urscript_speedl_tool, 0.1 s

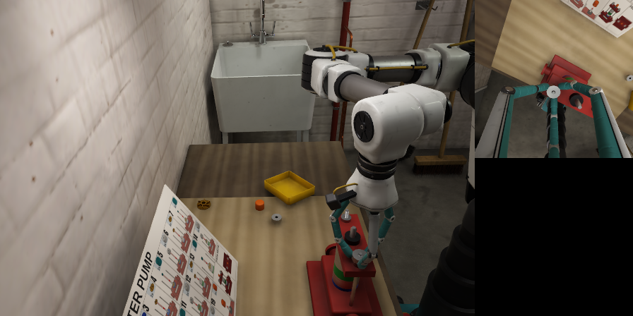R 205 568 495, 0 100 0, 7 0 100, 23, tips 0 -18 199, 16 8 199, -15 10 199. Camera 788, -3 56 83, 100 5 0

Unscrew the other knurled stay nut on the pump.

speedl(in_tool([-0.004, -0.005, 0.000, 0.00, 0.00, 0.05]), a=5)
rq_move(241)
set_thumb([0.000, -0.070, 0.020])
set_index([0.090, 0.054, 0.035])
set_middle([-0.094, 0.045, 0.035])
